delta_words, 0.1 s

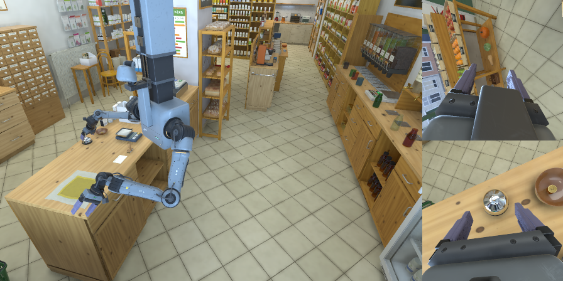R -1034 1083 1743, -51 82 26, 47 0 89, 94. L -652 991 841, -55 67 -50, 49 74 46, 70. Base. Camera 2050, 1 54 84, 100 -2 0

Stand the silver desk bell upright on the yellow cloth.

R left 3 down 4 away 3 L right 0 B500500500
